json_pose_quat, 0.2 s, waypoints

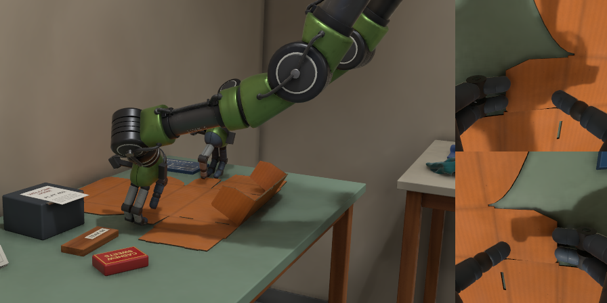R 618 -166 15, 13 21 -97, 6 -98 -20, 44, tips 0 -31 130, 12 30 131, -12 32 131. L 608 168 14, 14 -20 -97, 0 -98 20, 44, tips 0 30 130, 12 -29 131, -12 -32 132. Base. Camera -48 1309 455, 37 -90 -22, -92 -39 3
{"right": {"position": [0.618, -0.166, 0.015], "rotation": [0.105, -0.992, -0.023, -0.067], "gripper": 0.044, "thumb": [0.000, -0.031, 0.130], "index": [0.012, 0.030, 0.131], "middle": [-0.012, 0.032, 0.131]}, "left": {"position": [0.608, 0.168, 0.014], "rotation": [0.102, 0.992, 0.008, 0.071], "gripper": 0.044, "thumb": [0.000, 0.030, 0.130], "index": [0.012, -0.029, 0.131], "middle": [-0.012, -0.032, 0.132]}, "base": [0.000, 0.000, 0.000]}

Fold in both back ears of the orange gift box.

{"right": {"position": [0.617, -0.153, 0.044], "rotation": [0.104, -0.991, -0.024, -0.075], "gripper": 0.043, "middle": [-0.012, 0.028, 0.131]}, "left": {"position": [0.608, 0.155, 0.044], "rotation": [0.102, 0.991, 0.006, 0.081], "gripper": 0.042, "index": [0.012, -0.029, 0.130], "middle": [-0.012, -0.029, 0.131]}}
